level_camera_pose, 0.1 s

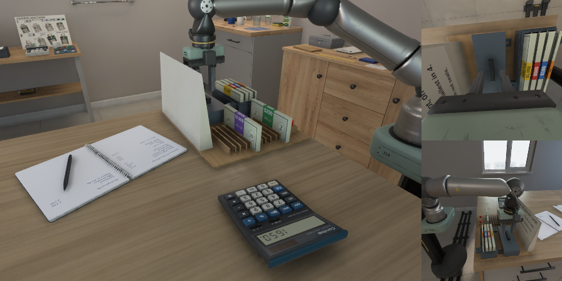R -22 262 796, 0 100 0, 89 0 45, 34. Base. Camera 350, -1 49 87, 100 1 0
R494566449500600500589500545034 B500500500

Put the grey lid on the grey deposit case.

hold
